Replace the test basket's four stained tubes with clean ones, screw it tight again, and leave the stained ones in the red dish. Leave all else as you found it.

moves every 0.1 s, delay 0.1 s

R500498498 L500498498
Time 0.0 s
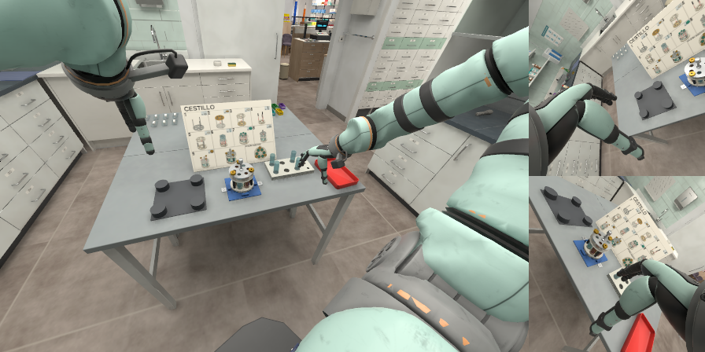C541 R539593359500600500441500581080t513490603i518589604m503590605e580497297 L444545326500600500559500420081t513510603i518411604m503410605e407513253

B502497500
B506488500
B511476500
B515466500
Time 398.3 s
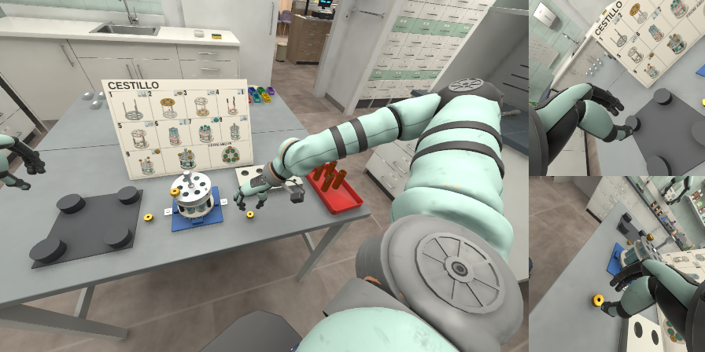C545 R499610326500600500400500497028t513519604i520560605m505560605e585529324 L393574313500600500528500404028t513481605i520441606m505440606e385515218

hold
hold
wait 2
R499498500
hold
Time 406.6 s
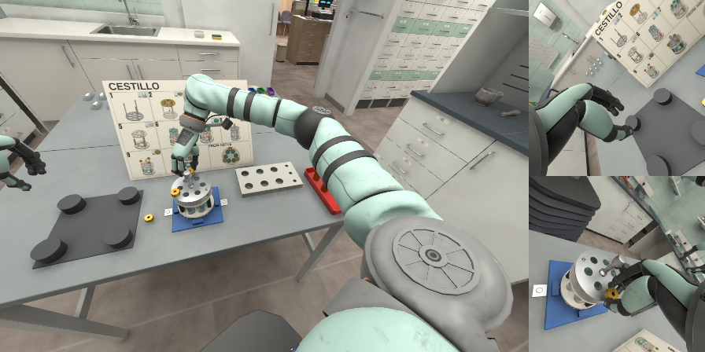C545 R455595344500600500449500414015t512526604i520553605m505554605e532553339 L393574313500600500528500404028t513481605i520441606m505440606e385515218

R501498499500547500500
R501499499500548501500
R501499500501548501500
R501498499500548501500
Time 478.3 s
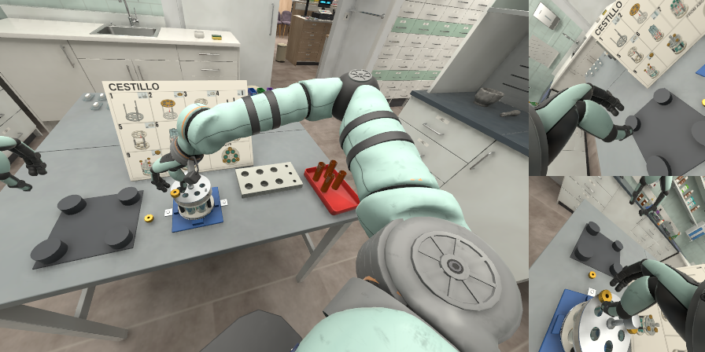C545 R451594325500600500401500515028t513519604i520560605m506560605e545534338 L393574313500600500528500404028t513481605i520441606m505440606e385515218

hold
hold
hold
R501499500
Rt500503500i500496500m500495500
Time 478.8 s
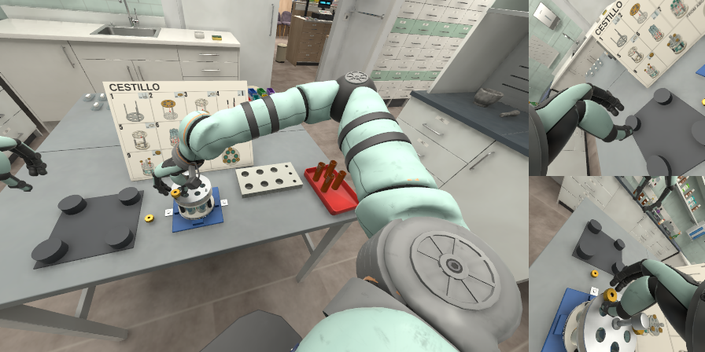C545 R451596325500600500401500515028t513519604i520560605m506560605e544535339 L393575313500600500528500404028t513481605i520441606m505440606e385516219

hold
Rt500503501i500496500m500495500
Rt500503501i500496500m500495500
Rt500503500i500496500
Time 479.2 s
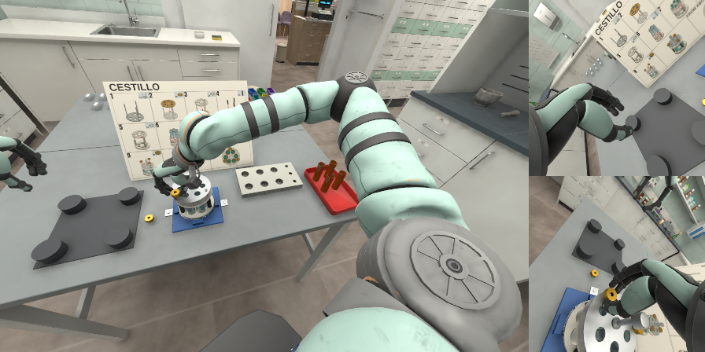C545 R451596326500600500401500515021t513522604i520556605m506555605e544535339 L393575313500600500528500404028t513481605i520441606m505440606e385516219

R501498498500501500500t500505500i500496500m500499500
R501499498500511499500t500504499i500499500m500498499
R501499498500528499500t500507498i499498499m500496498
R501499498500540500500t501508498
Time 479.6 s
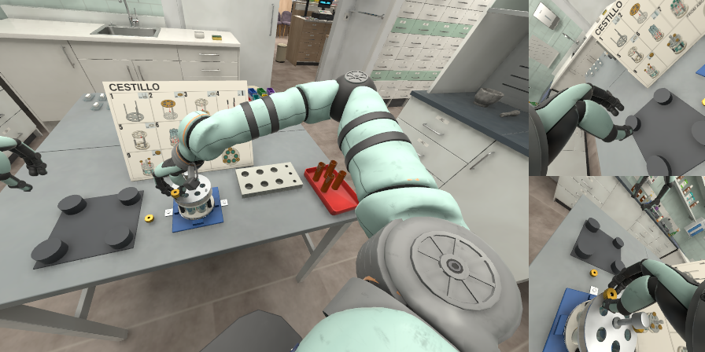C545 R451596325500600500403500522017t513524605i520554606m506554606e543534338 L393575313500600500528500404028t513481605i520441606m505440606e385516218

R500498499501544501500t501507498i499496499m499495498
R500498499501545500500t503508498i499496499m499494498
R500498498500545500500
R499498498501535500500
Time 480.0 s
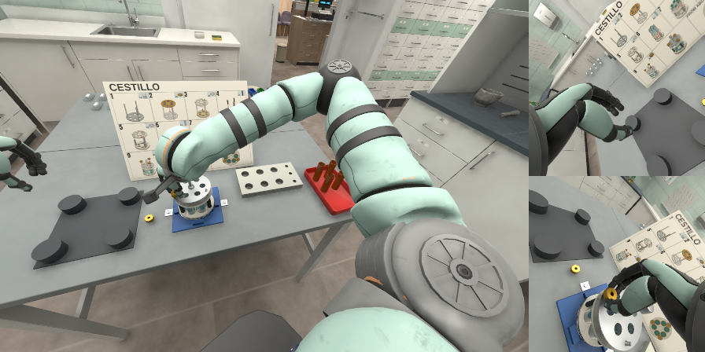C545 R451596326500600499435501576015t510525604i520554605m505552605e532530337 L393574313500600500528500404028t513481605i520441606m505440606e385516219

R499498498501517499500t505509498
hold
R501498499
hold
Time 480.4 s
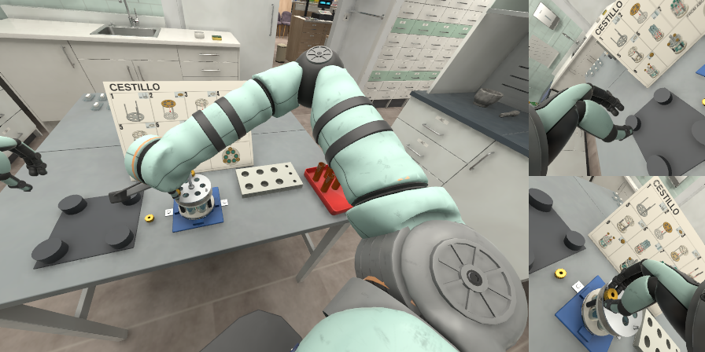C545 R451596325500600499462500592015t511525604i520553605m505553605e523526334 L393575313500600500528500404028t513481605i520441606m505440606e385516219

R501498499501505500500
R501498499500515500500
R500498499500516500500
Rt506509498i499496499
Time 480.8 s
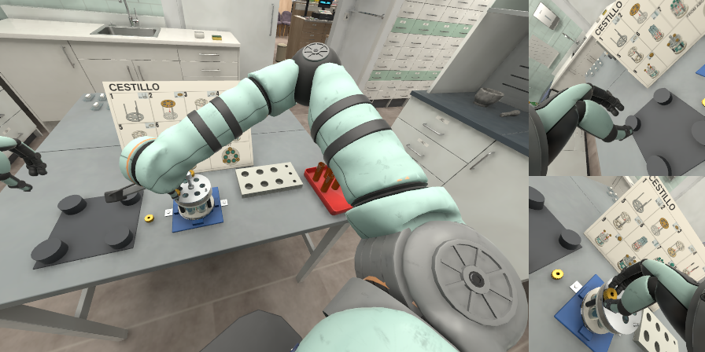C545 R451596325500600500472500596015t511525604i520553605m505552605e520524332 L393574313500600500528500404028t513481605i520441606m505440606e385516218

R500498499500502500500
hold
hold
R500499499500510500500t502507498i500497499m500496498
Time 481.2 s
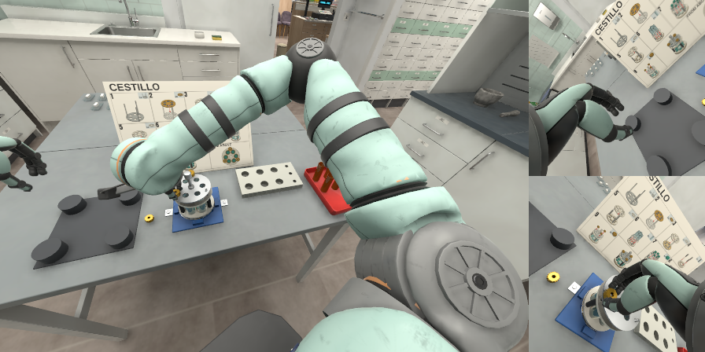C545 R451596325500600500478500598015t514525604i519553605m505553605e519523331 L393575313500600500528500404028t513481605i520441606m505440606e385516218

R500499499500518500500t501505498i500498499
R500498498500513500500t501507498i500497499
Rt502508498m500495498
Rt502509498m500494498
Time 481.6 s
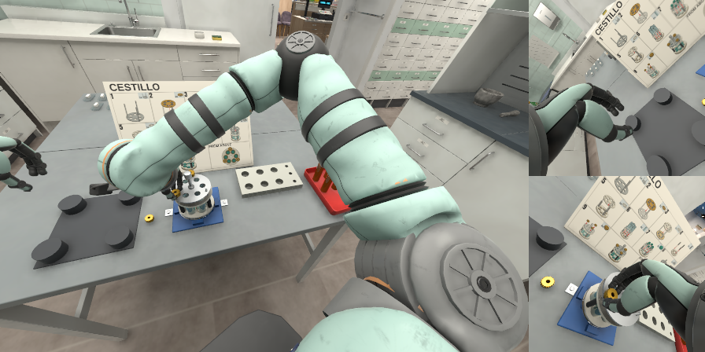C545 R451596325500600500495500600015t513525604i520553605m505553605e514521329 L393575313500600500528500404028t513481605i520441606m505440606e385516219

Rt502508498
Rt502506498m500495498 L503499499
Rt500502500i500499500m500498500 L509501501
Rt500499500i500501500m500501500 L517504504500501501500
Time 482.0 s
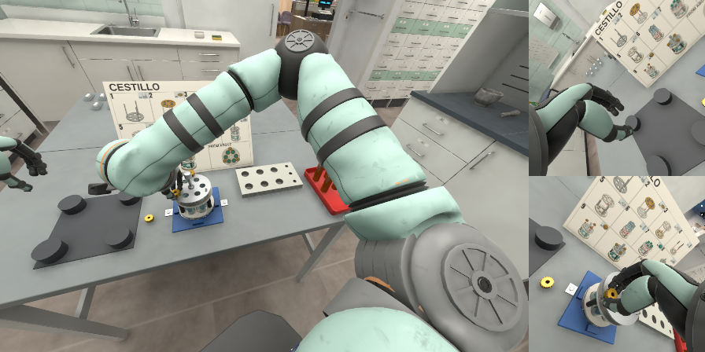C545 R450596325500600500495500600015t513525604i520553605m505554605e514521328 L393575313500600500528500404028t513481605i520441606m505440606e385516219

Rt500499500i500501500m500501500 L527508506500502501500
R501497499t500498500i500502500m500502500 L536511508500503500500
R501490499t500497500i500503500m500502500 L541513510500503500500
R499481498t500496500i500503500m500503499 L543516510500503500500
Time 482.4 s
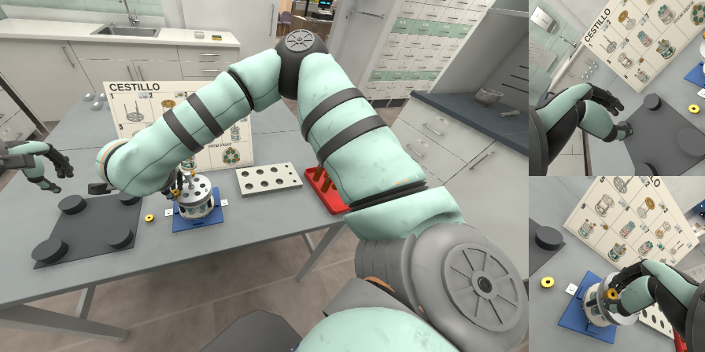C545 R450596325500600500495500600019t513524604i520555605m505556606e514521328 L404579316500600500526500403028t513481605i520441606m505440606e387515224

R497472494m500503499 L541521509500503500500
R498466492501499500500i500502500 L536526508500503499500
R513467498500493500500t500499500 L527536506501502500500
R501499498499500499500m500499500 L501498500502500500500
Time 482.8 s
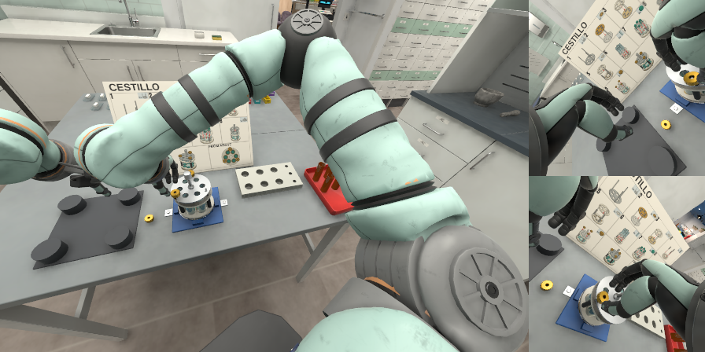C545 R449588324501600502495498600026t513520604i520558605m505559605e513515326 L420586319501600497522497402028t513481605i520441606m505440606e392517234

Rm500499500
hold
hold
hold
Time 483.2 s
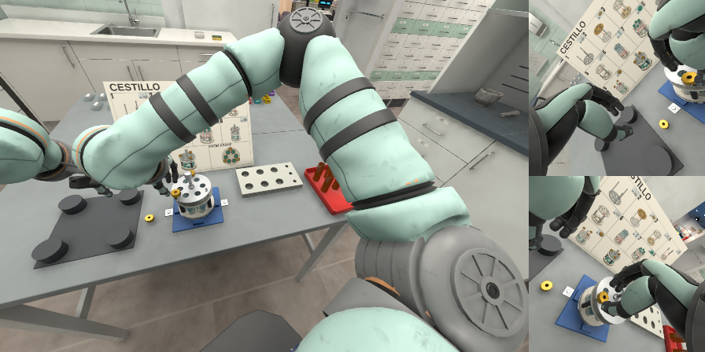C545 R450588324502600502495498600026t513520604i520559605m505558605e514515326 L421586320502600498522498402028t513481605i520441606m505440606e392517234

Rt500499500i500501500m500501500 L498489499501500501500
L495480498
L488478495501500501500
L480480493
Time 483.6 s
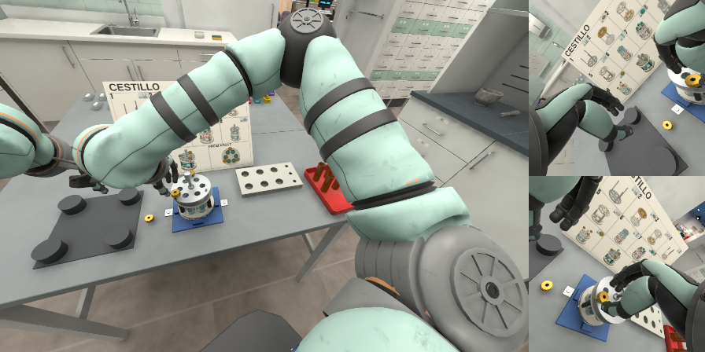C545 R450588323502600501495499600027t513519604i520559605m505559605e514515326 L419582319501600499522499402028t513481605i520441606m505440606e392515233

L472484491
R501497499 L468486489
R503489498499500501500 L473489490
R507481497 L481492493
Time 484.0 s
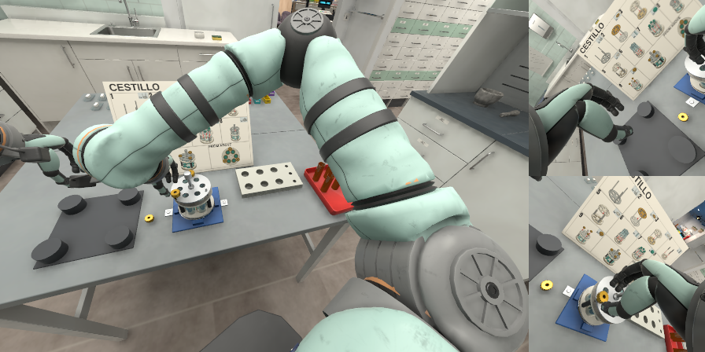C545 R450588323502600501495499600028t513519604i520560605m505559605e514515326 L408575316501600500522500402028t513481605i520441606m505440606e388515224

R516478500499496501500 L491495497
R526480505499492501500
R538486512500488500500
R546493517500484499500
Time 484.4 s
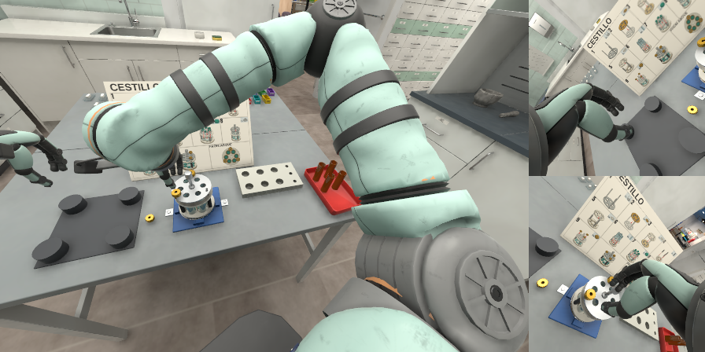C545 R456580324500600500489500599028t513519604i520560605m505559605e525511328 L402573315501600500522500402028t513481605i520441606m505440606e386515222

R549495518500482500500
R549496518500482500500 L502499499
R549495518500482499500 L508504500
R549495518500482499500 L515510503
